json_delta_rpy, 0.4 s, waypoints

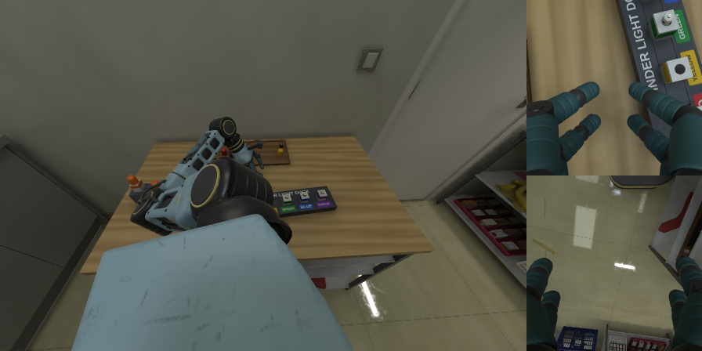R 411 -181 273, 0 0 -100, 0 100 0, 112, tips 19 -66 131, 19 66 131, -19 66 131, -19 -66 131. L 182 554 110, 45 -18 -87, -37 -93 0, 26, tips 19 21 131, 19 -22 131, -19 -22 131, -19 22 131. Base. Head 74 47. Camera 73 77 618, 18 65 -73, 96 -27 0

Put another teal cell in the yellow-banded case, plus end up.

{"right": {"position": {"x": -0.1, "y": -0.1, "z": 0.1}, "rotation": {"roll": 0.0, "pitch": -0.1, "yaw": 0.0}}, "left": {"position": {"x": -101.3, "y": 130.6, "z": -0.2}, "rotation": {"roll": 0.3, "pitch": 0.3, "yaw": 31.4}, "thumb": {"thumb_x": 0.0, "thumb_y": 0.1, "thumb_z": 0.0}, "index": {"index_x": 0.0, "index_y": -0.5, "index_z": 0.2}, "middle": {"middle_x": 0.0, "middle_y": -0.7, "middle_z": 0.0}, "ring": {"ring_x": 0.0, "ring_y": 0.1, "ring_z": -0.1}}, "head": {"pan": -0.1, "tilt": 0.0}}
